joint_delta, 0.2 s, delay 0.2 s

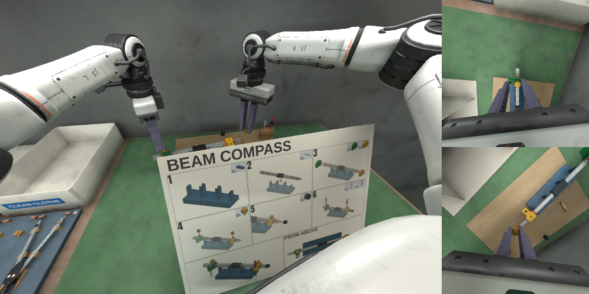R joints 117 44 -117 79 -70 86 -89, 533 -314 137, 0 0 -100, 88 48 0, 19. L joints 98 -7 -85 38 -88 99 136, 576 -8 139, 0 1 -100, 100 3 0, 35. Torso joints 392. Base. Head -25 42. Camera 146 -35 462, 68 -31 -67, -42 -91 0

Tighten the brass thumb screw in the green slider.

R461431544466493503164481 L504464499442497496477500 B500500500
